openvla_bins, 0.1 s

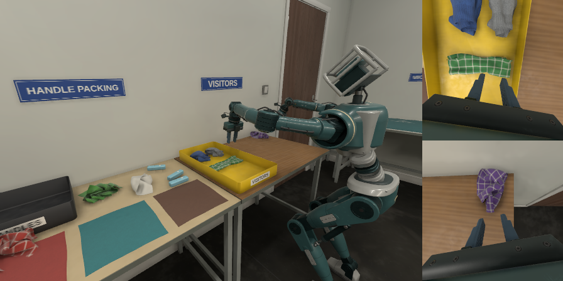R 545 -152 1631, -36 76 54, 61 -25 75, 36. L 124 1 1150, -6 89 44, 87 -17 46, 34. Base. Camera 1287, -2 -95 -30

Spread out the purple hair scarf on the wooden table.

126 128 130 129 131 129 82 135 122 134 130 138 132 80 128 128 128
